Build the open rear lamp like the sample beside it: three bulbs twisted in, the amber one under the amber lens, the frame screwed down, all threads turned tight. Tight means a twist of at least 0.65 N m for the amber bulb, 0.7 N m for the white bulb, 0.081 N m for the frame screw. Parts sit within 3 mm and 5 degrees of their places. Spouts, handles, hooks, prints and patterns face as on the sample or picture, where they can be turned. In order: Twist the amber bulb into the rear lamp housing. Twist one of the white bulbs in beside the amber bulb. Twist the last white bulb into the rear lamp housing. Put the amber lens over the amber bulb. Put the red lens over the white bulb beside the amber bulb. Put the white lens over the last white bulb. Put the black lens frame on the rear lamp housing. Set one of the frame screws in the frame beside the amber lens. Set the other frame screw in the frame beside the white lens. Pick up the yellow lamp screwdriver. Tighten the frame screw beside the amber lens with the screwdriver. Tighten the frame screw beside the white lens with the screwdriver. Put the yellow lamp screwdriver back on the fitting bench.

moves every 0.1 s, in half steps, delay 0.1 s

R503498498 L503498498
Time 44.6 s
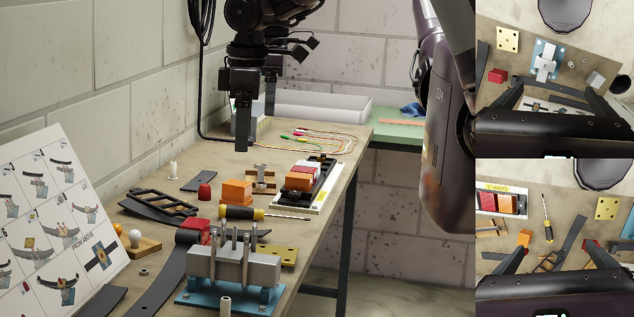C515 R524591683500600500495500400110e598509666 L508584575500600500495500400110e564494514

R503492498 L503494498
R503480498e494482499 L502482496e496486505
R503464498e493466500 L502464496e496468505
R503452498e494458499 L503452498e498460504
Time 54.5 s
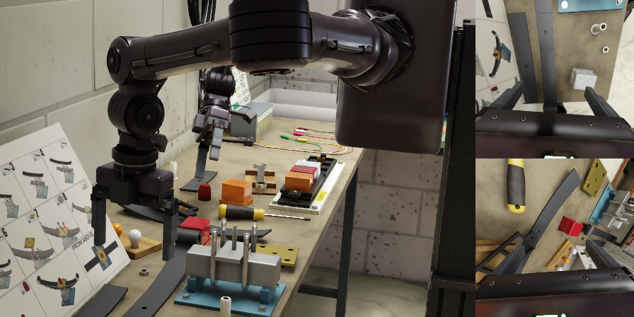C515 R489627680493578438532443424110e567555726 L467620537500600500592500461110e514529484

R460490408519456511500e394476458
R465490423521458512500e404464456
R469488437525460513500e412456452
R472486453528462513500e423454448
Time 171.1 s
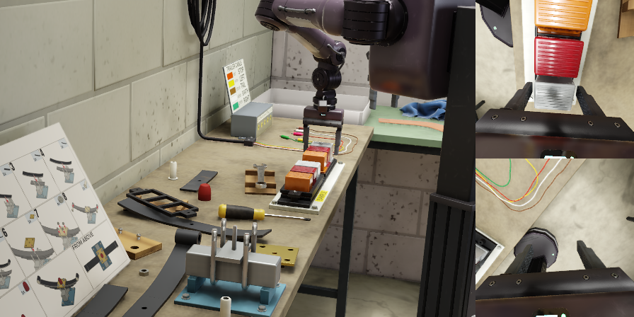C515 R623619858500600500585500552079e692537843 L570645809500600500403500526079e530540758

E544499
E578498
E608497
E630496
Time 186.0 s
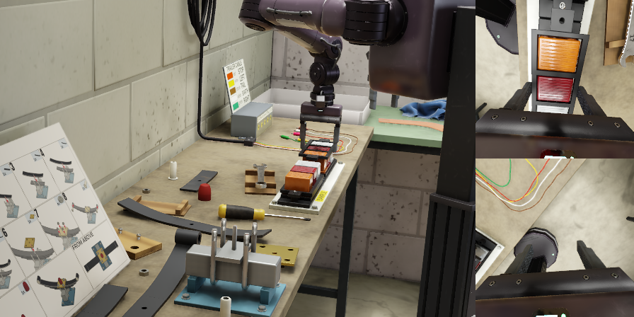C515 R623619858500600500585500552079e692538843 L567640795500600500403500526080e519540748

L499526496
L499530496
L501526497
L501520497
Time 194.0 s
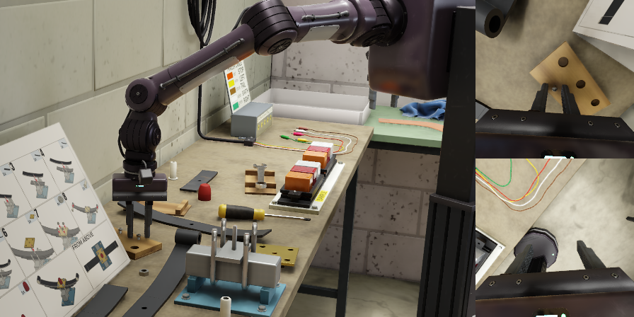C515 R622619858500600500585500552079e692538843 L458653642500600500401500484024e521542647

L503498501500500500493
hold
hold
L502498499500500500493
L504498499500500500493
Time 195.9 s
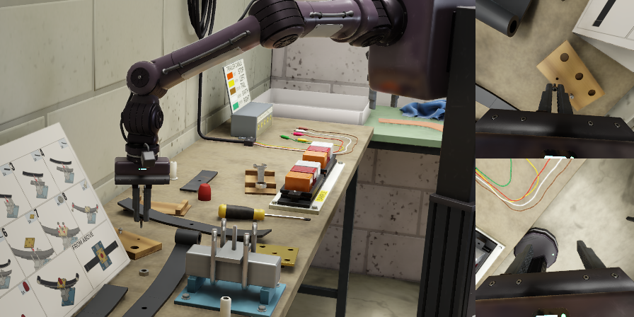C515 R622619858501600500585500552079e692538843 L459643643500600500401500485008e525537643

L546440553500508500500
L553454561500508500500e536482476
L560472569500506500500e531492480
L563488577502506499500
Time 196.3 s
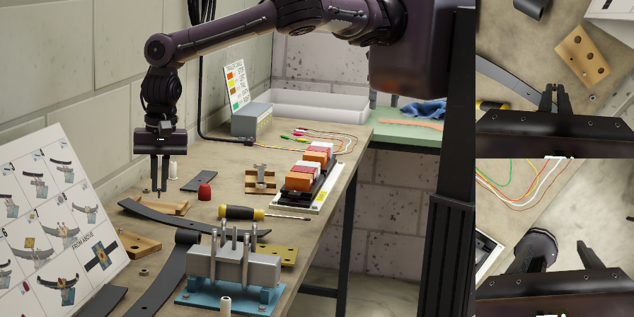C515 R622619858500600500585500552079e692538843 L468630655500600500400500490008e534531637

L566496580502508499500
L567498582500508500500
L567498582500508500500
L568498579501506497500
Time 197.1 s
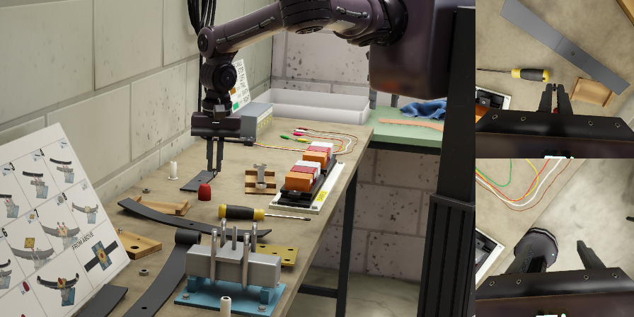C515 R622619858500600500585500552079e692538843 L497629691500600500400500501008e536531635

L566498580502508499500
L566500580500506500500
L566500580500506500500
L566500580500508500500
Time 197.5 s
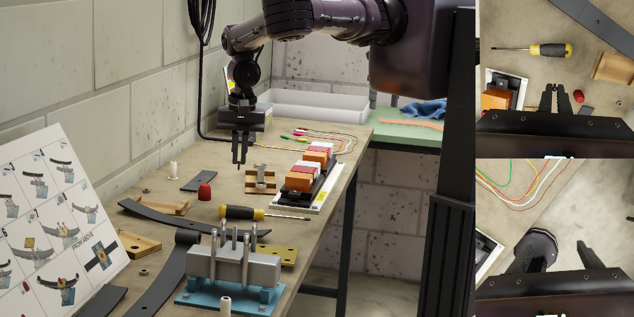C515 R622619858500600500585500552079e692538843 L511629709500600500400500506008e527536641

L566498580500508500500
L569498581501508497500
L567500582501506497500e437530605
L569500581500506500500e436508622
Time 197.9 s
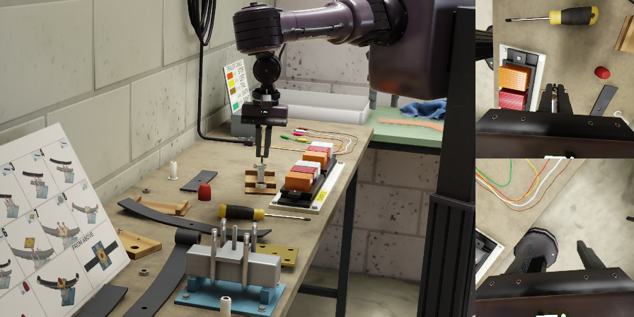C515 R622619858500600500585500552079e692538843 L526628727500600500401500513008e513546657

L564498581501508502500e447492633
L568498579500508500500e459478641
L568498579500508500500e474468648
L565500578500508500500e491460648
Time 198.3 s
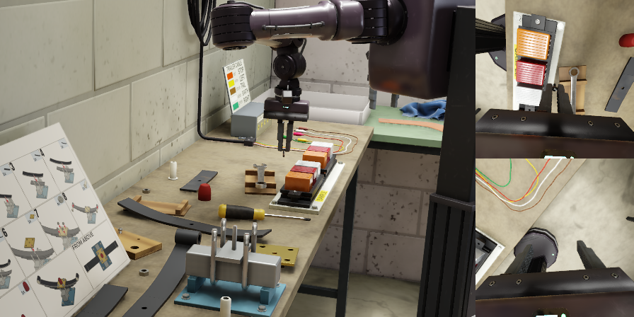C515 R622619858500600500585500552079e692538843 L540629745500600500402500518008e502545686

L565510576502506499500e509456640
L560520569501506497500e525460630
L549530558499508498500e530476608
L538536546502506499500e527504579
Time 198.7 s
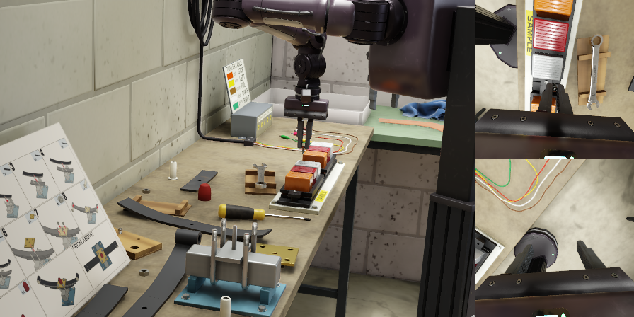C515 R623620859500600500585500552079e692538843 L554631762500600500403500523008e503535717

L526532529502504499500e517520547
L516522513e509514524
L506510504502502499500e507506512
Le501502502
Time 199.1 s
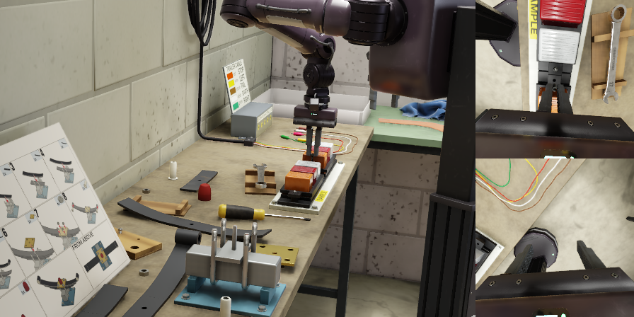C515 R623619859500600500585500552079e692538843 L560638770500600499403500526008e507537730

hold
hold
hold
hold
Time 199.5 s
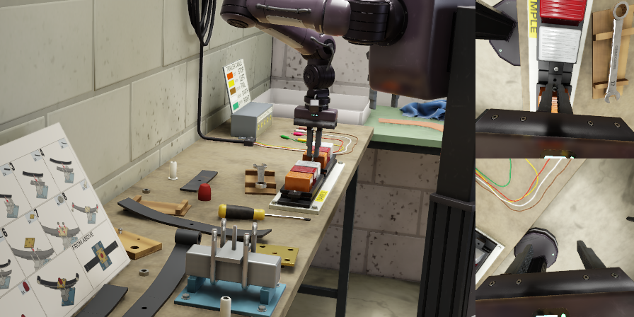C515 R623619858500600500585500552079e692538843 L560638770500600500404500527008e508537730

L499500496
L498500494
hold
hold
hold
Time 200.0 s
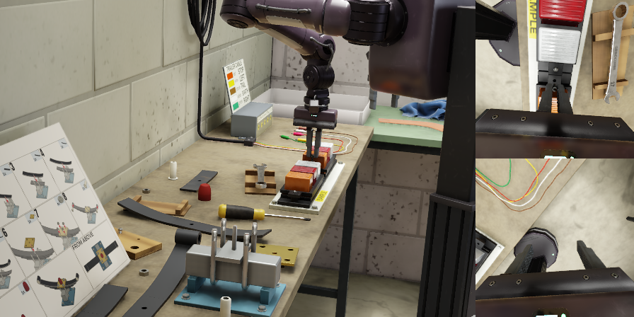C515 R623619858500600500585500552079e692538843 L560639770500600500404500527008e507537730

L501504497
L501510497
L499516496499500503500
L499516496
L501514497
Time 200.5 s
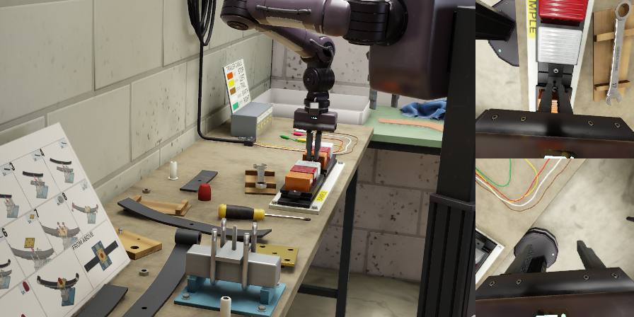C515 R623619858500600500585500552079e692538843 L560641770499600500404499527008e508539731

L501512497
L501508497
L499506498
hold
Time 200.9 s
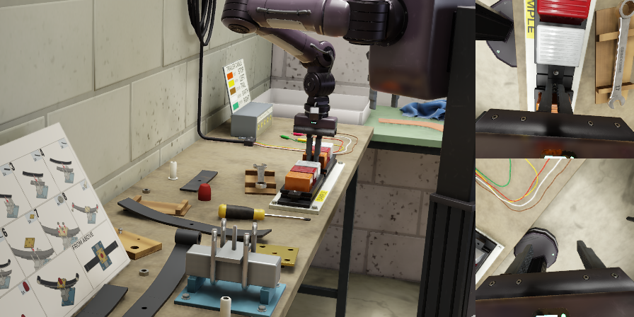C515 R623619858500600500585500552079e692538843 L560644770499600499404499527008e508541732

hold
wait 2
L501502497
L501508497
L499512498
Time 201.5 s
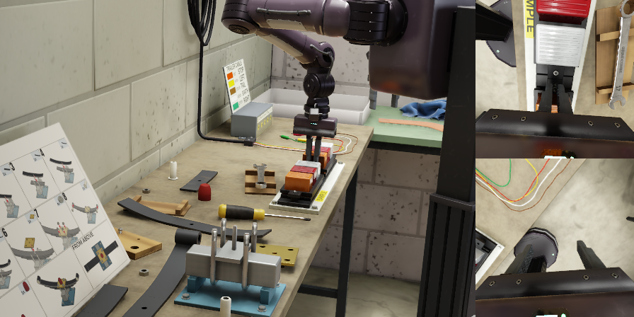C515 R623619858500600500585500552079e692538843 L560644770499600499404499527008e508541732

L499510498
L500506496
hold
L500500496
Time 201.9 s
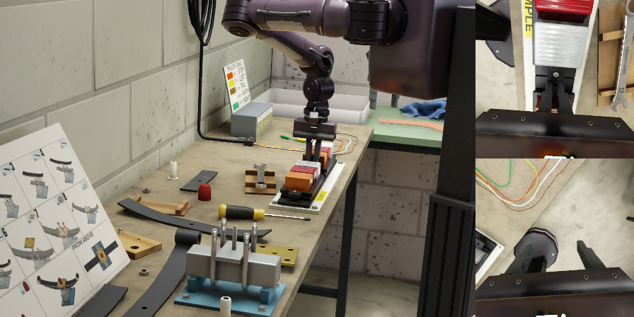C515 R623619859500600500585500552079e692538843 L560647770499600500404499527008e508543732

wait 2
L500500496501500502512
hold
L500498496500500500500
hold
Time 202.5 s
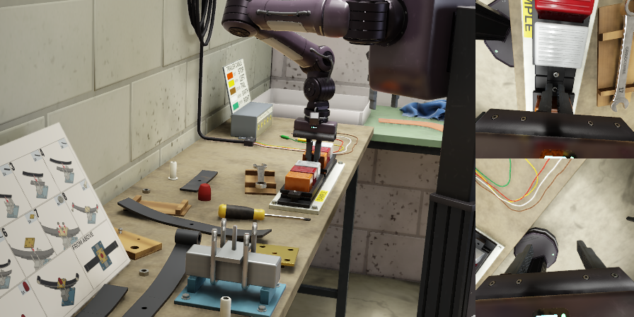C515 R623619859500600500585500552079e692538843 L560647770498600500404498527008e509543732

L499498498
hold
hold
hold
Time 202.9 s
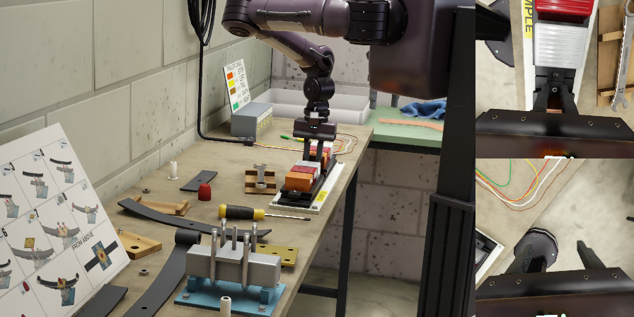C515 R623619858500600500585500552079e692538843 L560647770498600500404499527020e508543732

L501492497
L500480496
L498464494
L492452490500502500504
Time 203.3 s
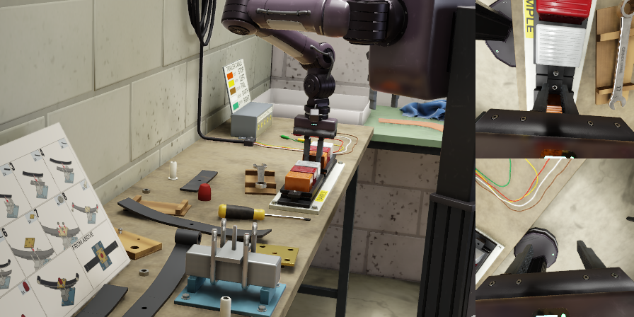C515 R623619859500600500585500552079e692538843 L560643770498600500404499527020e508541732

L480450475500508500500
L466456459500514500500e478460442
L449468442500518500500
L436482430498522501500
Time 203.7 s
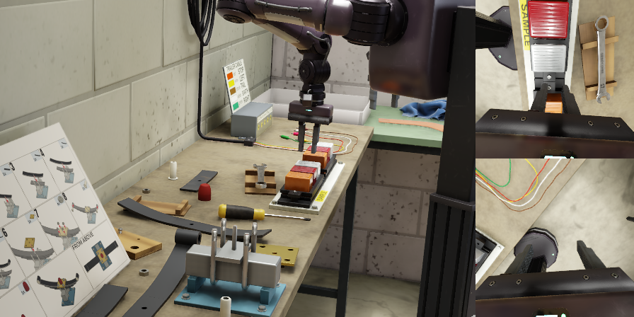C515 R623619859500600500585500552079e692538843 L554633764498600500406498534024e505534723

L428492422497526499500
L428498420499526498500
L428500420500526500500e504498368
L430500420501526502500e519502373
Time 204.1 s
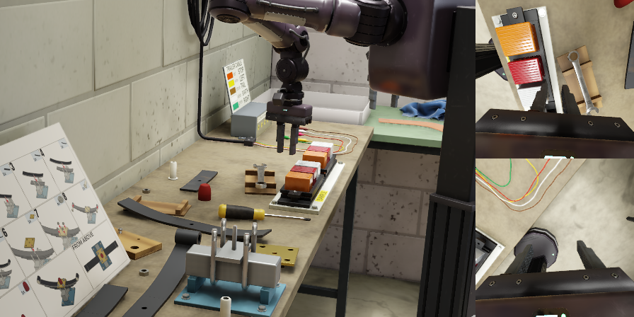C515 R622619858500600500585500552079e692538843 L539632747499600500414500551024e501532696

L430498421500526500500
L430500421498526501500
L428500420498526501500
L428500420500526500500
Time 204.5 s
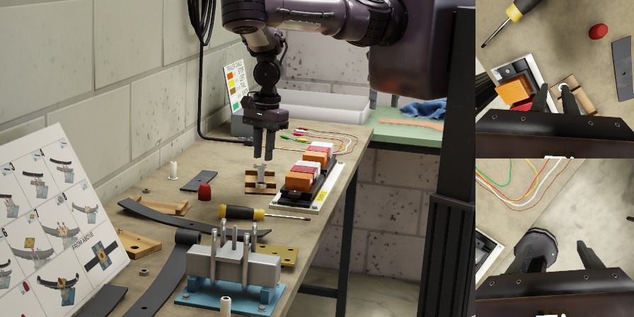C515 R623619858500600500585500552079e692538843 L523632730499600500426499567024e508535667

L430500421500528500500
L430500421498528501500
L428498422498526501500e548516450
L428498422498526501500
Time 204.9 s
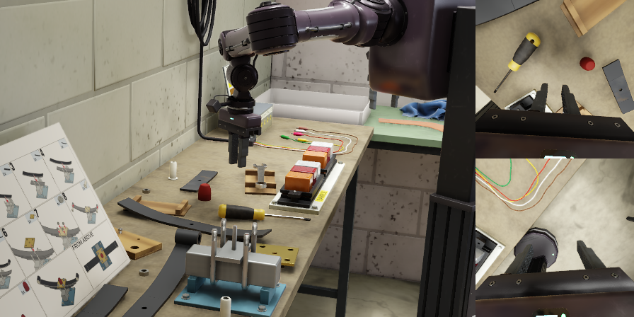C515 R623619858500600500585500552079e692538843 L507632713500600500441500581024e522543646

L428500422501526502500e532496471
L428500422501526502500
L430498421498528501500
L429498424498528501500
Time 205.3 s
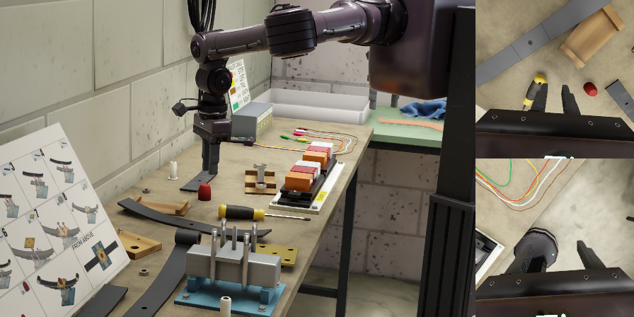C515 R622619858500600500585500552079e692538843 L492632698500600500455500590024e531543638

L431500423500526500500
L431498423500526500500
L428498422499526503500
L431498423499526503500
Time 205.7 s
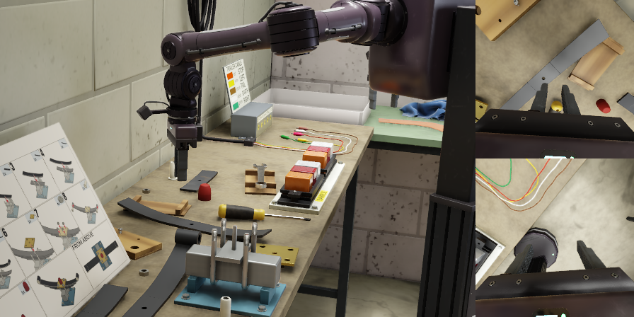C515 R622619858500600500585500552079e692538843 L474632679500600500477500597024e532542638

L431498423500528500500
L431502423500528500500
L433512429500526500500
L440522435499526503500
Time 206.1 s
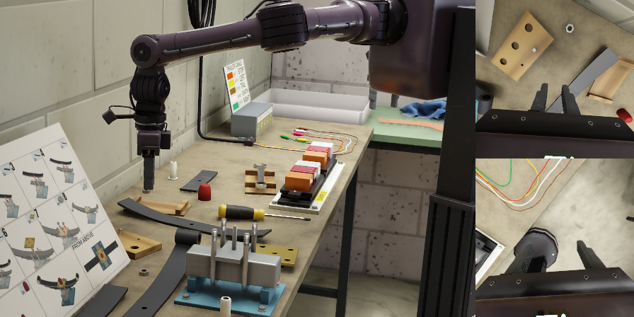C515 R622619858500600500585500552079e692538843 L458633662501600501497499600024e527541642

L452534445499524503500
L462542456498520501500
L474534471498514501500
L487520483501508502500
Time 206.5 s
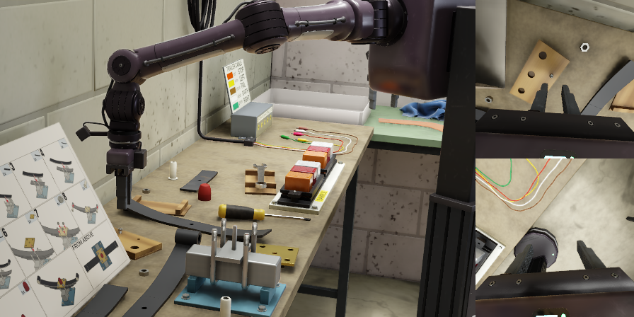C515 R622619858500600500585500552079e692538843 L448641651501600500514500599024e517542651

L497508493
hold
L504498499498500501500
hold
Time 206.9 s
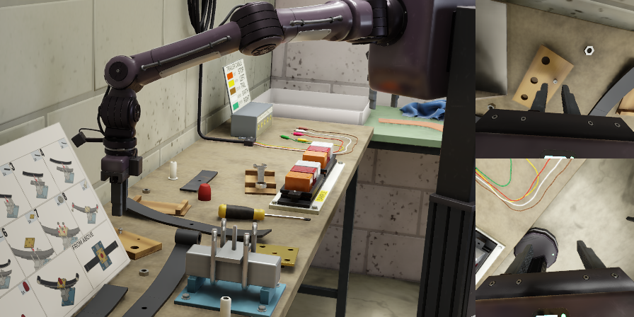C515 R622619858500600500585500552079e692538843 L446643649500600500516500599024e515543654

L503500501
L503512501
L504524500
L506534498
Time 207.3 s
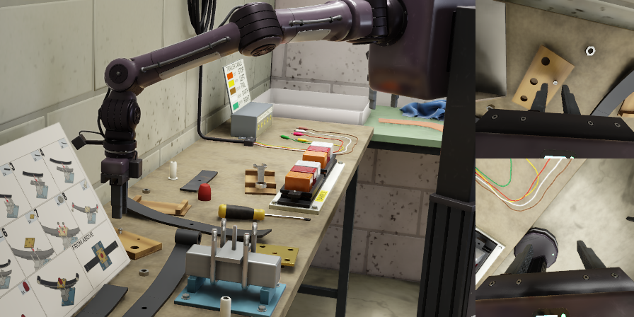C515 R622619858500600500585500552079e692538843 L446645649500600500516500599024e515544655

L504538499
L503530501
L504516500
L504504500
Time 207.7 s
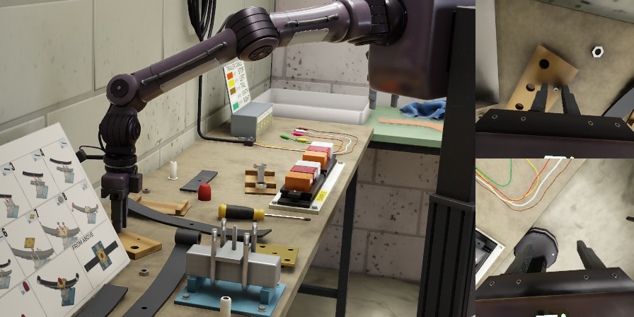C515 R622619858501600500585500552079e692538843 L447653649500600500516500599024e513547658

hold
hold
L502496499500500500493
hold
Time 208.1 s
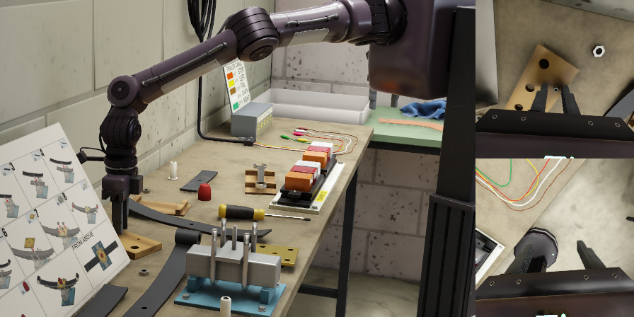C515 R622619858500600500585500552079e692538843 L447653649500600500516500599024e513547658

L503498501
L503498501500500500493
hold
L504498499501500502496
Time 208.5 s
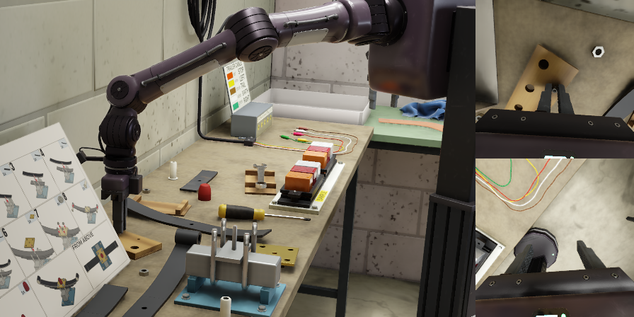C515 R622619858500600500585500552079e692538843 L447653649500600500516500599010e513547658

hold
L504498499500500500500
hold
L503498501500500500497
